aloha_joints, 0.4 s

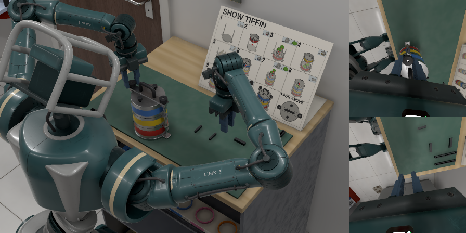R joints 119 56 -95 112 -67 102 -33, 390 -240 198, 0 0 -100, 100 -1 0, 20. L joints 133 36 -115 110 -57 82 132, 391 131 179, 1 0 -100, 92 -39 1, 26. Torso joints 361. Base. Camera -457 -809 1177, 55 49 -68, 63 -77 -6
[2.321, 0.620, -2.000, 1.928, -1.000, 1.426, 2.303, 0.23, 2.084, 0.980, -1.659, 1.948, -1.178, 1.778, -0.569, 0.18, 0.361, 0.000, 0.000, 0.000]

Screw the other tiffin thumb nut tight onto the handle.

[2.213, 0.653, -1.872, 1.930, -1.069, 1.505, 1.490, 0.13, 2.082, 0.982, -1.660, 1.951, -1.180, 1.775, -0.569, 0.18, 0.362, 0.000, 0.000, 0.000]
